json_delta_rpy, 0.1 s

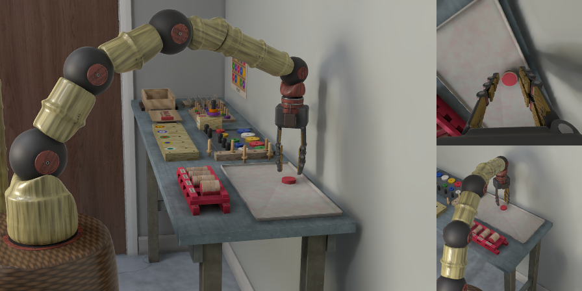R 772 51 51, 0 0 -100, 73 -68 0, 46. Base. Camera -275 -1408 600, 47 84 -27, 88 -48 1

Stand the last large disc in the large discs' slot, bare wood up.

{"arm": {"position": {"x": -0.3, "y": 0.1, "z": 0.3}}}
